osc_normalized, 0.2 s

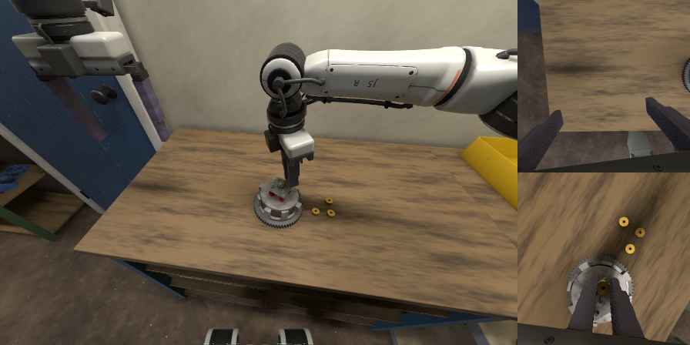R 455 -85 122, 6 -19 -98, -96 -27 -1, 18. L 463 270 252, 0 0 -100, 0 -100 0, 128. Base. Head 0 46. Camera 151 0 456, 70 0 -72, 0 -100 0

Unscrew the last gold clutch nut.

[0.014, 0.010, -0.003, -0.004, 0.002, 0.712, 1.00, 0.000, 0.000, 0.000, 0.000, 0.000, 0.000, -1.00, 0.000, 0.000, 0.000, 0.000, 0.000]
